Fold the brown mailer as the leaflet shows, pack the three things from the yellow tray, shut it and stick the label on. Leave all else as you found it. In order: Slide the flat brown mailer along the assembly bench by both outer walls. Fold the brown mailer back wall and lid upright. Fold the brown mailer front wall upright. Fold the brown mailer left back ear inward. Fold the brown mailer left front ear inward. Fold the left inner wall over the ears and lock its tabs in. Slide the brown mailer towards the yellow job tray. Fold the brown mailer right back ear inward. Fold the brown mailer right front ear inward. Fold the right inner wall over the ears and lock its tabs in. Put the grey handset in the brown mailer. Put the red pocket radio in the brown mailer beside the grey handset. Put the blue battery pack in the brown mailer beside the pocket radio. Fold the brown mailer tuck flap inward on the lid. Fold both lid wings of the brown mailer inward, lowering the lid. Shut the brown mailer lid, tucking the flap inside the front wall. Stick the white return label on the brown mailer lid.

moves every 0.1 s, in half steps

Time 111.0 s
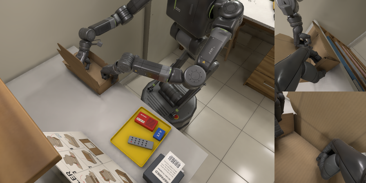C554 R423704430509598481449488415000t521544580i517548624m506544575r490540566l478539560e477667521 L462699412484597483575501434015t517468624i522437623m506438622r490457556l478459551e560654381

Ri498507502 L500528496t502477491i500506498m500508498
Ri498505501 L500532496t502476490i500507498
L498534495t502474489
L498536495t502473489m499508498
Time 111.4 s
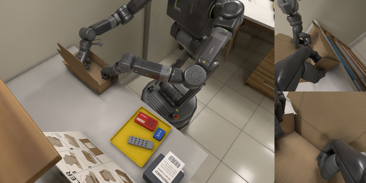C554 R424704430508598481449488415000t521544580i517551625m506544575r490540566l478539560e477667521 L462699412483597483575502434015t517467623i523438623m507438622r490457556l478459551e560654381

Ri499500500 L498538495t502472488i499508498
Ri499501500 L498538495m499509497
Ri499500500 L498540495
Ri499499500 Li499509498
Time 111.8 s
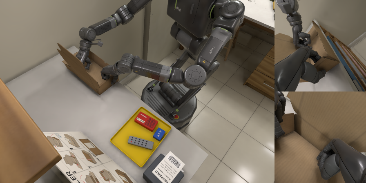C554 R424704430508598481449488415000t521544580i517551625m506544575r490540566l478539560e477667521 L462700412483597483575502434015t516467623i522438623m506438622r490457556l478459551e560654382

Ri499501500 Lt503472487
L498540493
Ri499501500
Ri499499500
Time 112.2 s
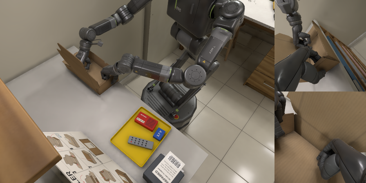C554 R424704430508598481449488415000t521544580i517551625m506544575r490540566l478539560e477667521 L461700412483597483575502434015t516467623i522438623m506438622r490457556l478459551e560654382

Lt503470487i499510497m500510497
Ri500499500
Ri500499500
Ri500499500 L494504498500500500500
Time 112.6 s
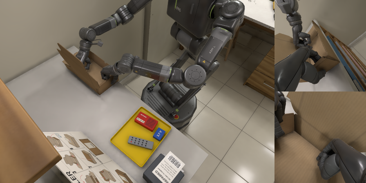C554 R424704430508598481449488415000t521544580i517550625m506544575r490540566l478539560e477667521 L461700412483597483575502434015t516467623i522438623m506438622r490457556l478459551e559654382

Ri500498499 L495510496501500498500
L495520496501500496500t502472488i499510497
Ri499501500 L499516497500498496500t502473489i499509498m499509497
L499508497t502475490i499508498m499508497
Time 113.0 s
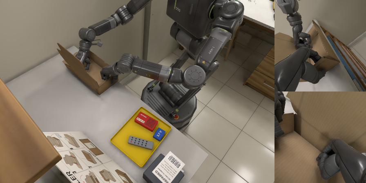C554 R423705430508598481449488415000t521544580i517547624m506544575r490540566l478539560e477667521 L461699412484597483576501435014t516467623i522437624m506437623r490457556l478459551e560654381

Ri499502501 L499506497
Lt502477491i500507497m499508497
Lt502478492i500507498m499507498
Ri499501500 Lt502479492
Li499507498
Ri499501500 L497506497t501480492i499507498
Ri499503501 L497504497m500507497
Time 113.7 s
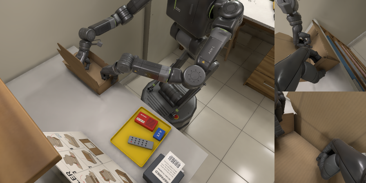C554 R423704430508598481449488415000t521544580i517548624m506544575r490540566l478539560e477667521 L461699412485597483576500435015t516466623i523436624m506437623r490457556l478459551e559654381

Ri499503501 L497500497t501479492
L497498497
Ri499502500 Lt502476491i499510497m500511496
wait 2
Ri499502500 Lt501477491
Lt501481493i499508498m499509497
L497498501497500503500t500492498i500503499m500504499
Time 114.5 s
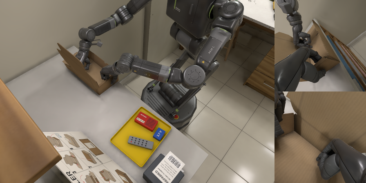C554 R423705430509598481449488415000t521544580i517547624m506544575r490540566l478539560e477667521 L461699411485597483576500435015t517466623i523436624m506437623r490457556l478459551e559654381

L498498506493500506500t500501500i500499500m500499500
L497498508493500508500
L499498508493502508500t500500499i500498500m500498500
L499502508494500504500t500500499i500498500m500497500
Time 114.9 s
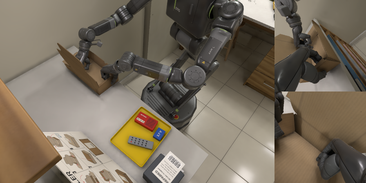C554 R423705430509598481449488415000t521544580i517546624m506544575r490540566l478539560e477667521 L461699412481596478575500434021t517471624i523435624m507435624r490457556l478459551e560654381

L500504506i500497500m500497500
L499504504
Lt501497499m500500499
Ri499503500 L500502500t501496499m500501500
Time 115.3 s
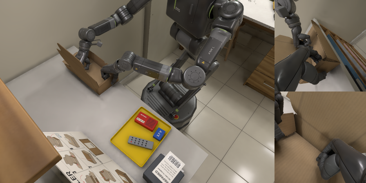C554 R423705430509598481449488415000t521544580i517546624m506544575r490540566l478539560e477667521 L461699413480595477576500435026t516473624i523431624m507433623r490457556l478459551e560655381

Ri499504501
Lt499501500i500496501m500498502r500502507l501502506
Ri499505501 Lt500492498i500501500m500501500r500502509l501502508
Ri499505501 L502500501t501479494i499509499m499508498r500501506l501501505
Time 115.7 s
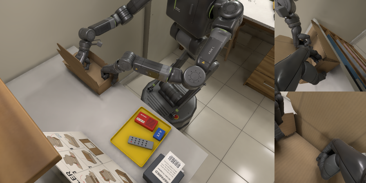C554 R423705430509598481449488415000t521544580i517547624m506544575r490540566l478539560e477667521 L461699413480595477576500435028t515473624i523429625m507432625r490459561l479461556e560655381

Ri498506501 Lt504467487i498516496m499515494r500499499l500499499
Ri498507501 Lt504467487i499514496m499514494
Lt504466485i499512496m500512495
Ri498508502 L499498502t504468486r500499498l500499498
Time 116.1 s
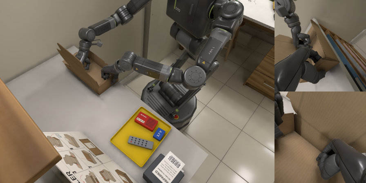C554 R423705430509598481449488415000t521544580i517547624m506544575r490540566l478539560e477667521 L461699412480595476576499435015t515468623i523437624m506438623r490458560l479460555e560655381

Ri498508502 Lm499512495r499499498l500499498
Ri498509502 Lr499499497
Ri498510502 Ll500499498
Ri498510502 Lr500500498
Ri498511502
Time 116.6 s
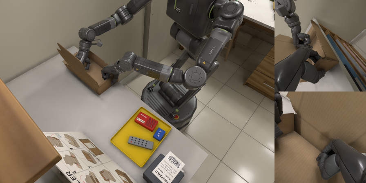C554 R423704430509598481449488415000t521544580i517548624m506544575r490540566l478539560e477667521 L462699412480595477576500435014t515466623i523437624m505438623r490457557l478458552e561655381

hold
Ri497511502 L497498501508500512500
Ri497512502 L501496498520500522500
L503496497526502529500
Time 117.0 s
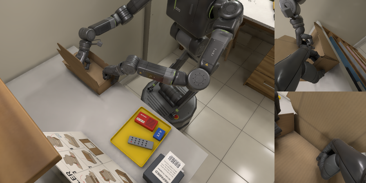C554 R423704430509598481449488415000t521544580i517549625m506544575r490540566l478539560e477667522 L462699412471595485575512435014t515466623i523437624m505437624r490457557l478458552e565657380

Ri497512502 L504496495527500531500
Ri497513502 L506498496526500533500t505471487m500514494r500500499l500500499
Ri497514503 L506500496527500531500
L506500496529500532500
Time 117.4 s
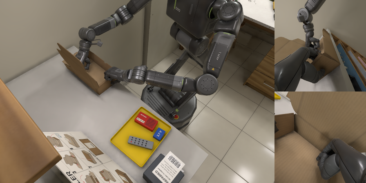C554 R423704430509598481449488415000t521544580i517549625m506544575r490540566l478539560e477667522 L462699412453589500570536438013t514465622i523437624m505436625r490456557l478458551e575663379

L507500494528500529500t505472487m500516491
Ri497513502 L504498495520498522500
Lt506476489i498513496m500519490
L498494499
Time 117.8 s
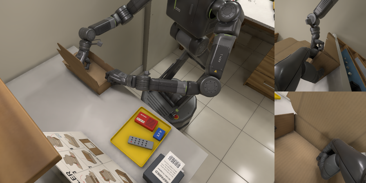C554 R423704430509598481449488415000t521544580i517549625m506544575r490540566l478539560e477667522 L463699411441580510564554445013t514462622i523436625m508434626r490457556l478458551e581669381

hold
Lt506477490m497520489
hold
hold
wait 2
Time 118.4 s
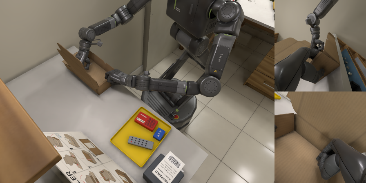C554 R423704430509598481449488415000t521544580i517549625m506544575r490540566l478539560e477667522 L463699411441580510564554445013t514463622i523436625m506434626r490457556l478458551e581669381

hold
L499494502497500497500
L497494503490500488500t508476490m499520488
L497496503485500484500e476462478
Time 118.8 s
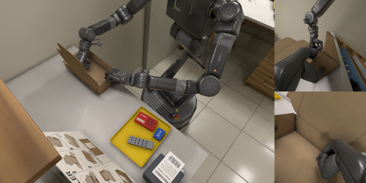C554 R423704430509598481449488415000t521544580i517549625m506544575r490540566l478539560e477667522 L463699411446584506567547442013t514464622i522437624m505435625r490457556l478458551e580666380

Ri497513502 L497498503485500484500
L497500503485500482500
L496500505485498482500
Ri497513502 L496502505484498481500
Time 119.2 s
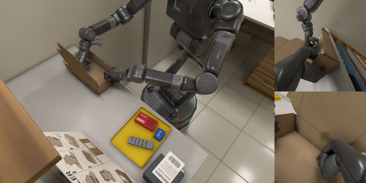C554 R423704430509598481449488415000t521544580i517549625m506544575r490540566l478539560e477667522 L462699411457590496572531437012t515465623i522438624m504437623r490457556l478458551e574660378

L497504503484500481500t508470487i499513496m501520490
L497504503484500481500
L497506503484498479500
L496508505484498479500
